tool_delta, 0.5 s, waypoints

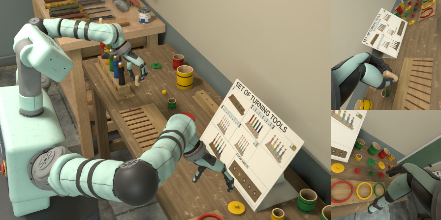R 131 881 877, 0 100 0, 96 0 -27, 81, tips 13 -10 103, 18 89 104, 3 90 105. L -112 889 1457, 1 100 0, -97 1 23, 11, tips 12 -28 104, 20 -51 105, 5 -50 105. Base. Camera 1146, 0 58 81, 100 0 0

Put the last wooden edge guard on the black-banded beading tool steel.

R500500500t500500500 L341599447500499476489t501490497i499506498m500504498 B500500500
